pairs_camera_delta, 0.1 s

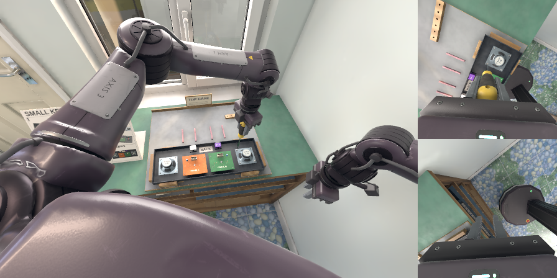R 343 181 548, 0 57 82, -37 77 -53, 25. L 142 -41 660, 0 57 82, 46 73 -51, 31. Base. Head 22 55. Camera 731, 0 -57 -82

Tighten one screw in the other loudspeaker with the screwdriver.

R: position x=+0 y=+0 z=+0 | L: position x=+1 y=+1 z=+3 rotation rx=-0.1 ry=-2.2 rz=-3.0 grip=-31 | base forward=+0 left=+0 turn_left=+0.0
